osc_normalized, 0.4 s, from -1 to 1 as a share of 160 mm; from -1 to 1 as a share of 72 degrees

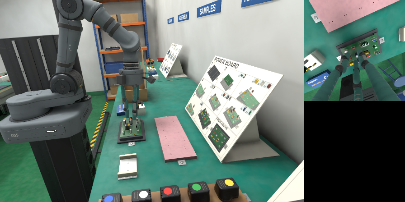R 63 405 62, 10 -8 -99, 94 34 7, 30. Base. Camera 775 440 396, -93 7 -36, 10 99 -7

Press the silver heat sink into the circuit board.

[0.086, 0.034, 0.080, 0.021, 0.131, 0.001, 0.53, 0.000, 0.000, 0.000]
